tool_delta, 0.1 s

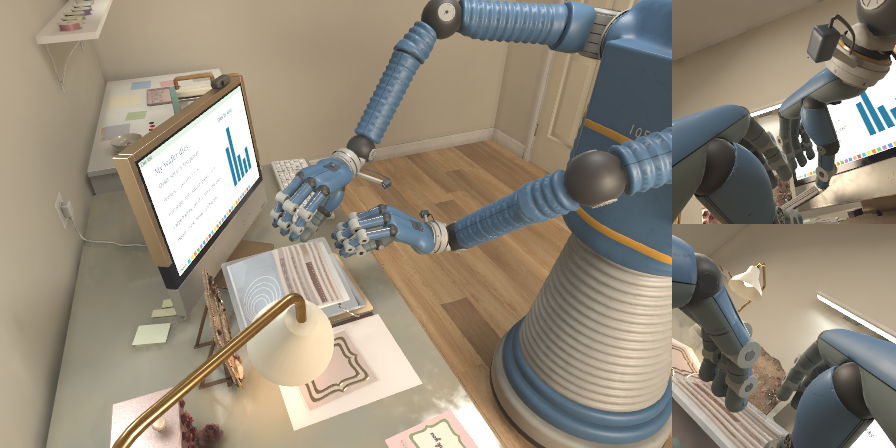R -112 673 955, -52 73 -45, -30 -65 -70, 61, tips 26 31 198, 37 118 200, 7 118 200, -22 119 194. L 6 717 960, -92 38 -13, 32 89 33, 46, tips 27 -39 198, 37 -110 200, 7 -111 199, -22 -112 194. Camera 815, -2 56 83, 100 3 0

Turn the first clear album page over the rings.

R501503498502500498498t501503500i500500500m500500501r500500500 L500500501499501500501t500500500i500500500m500500500
